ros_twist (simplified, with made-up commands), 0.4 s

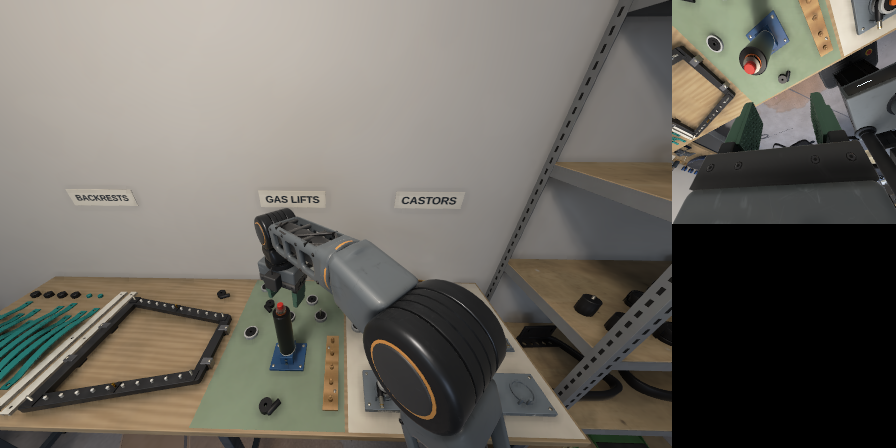R 423 298 347, 1 1 -100, -38 -93 -1, 60. Base. Camera 30 168 766, 87 2 -49, 2 -100 0

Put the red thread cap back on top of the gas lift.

twist: {linear: {x: -0.021, y: -0.018, z: 0.013}, angular: {x: 0.00, y: 0.00, z: 0.00}}
gripper: {position: 0.060}
cmd_vel: {linear: {x: 0.000, y: 0.000}, angular: {z: 0.000}}
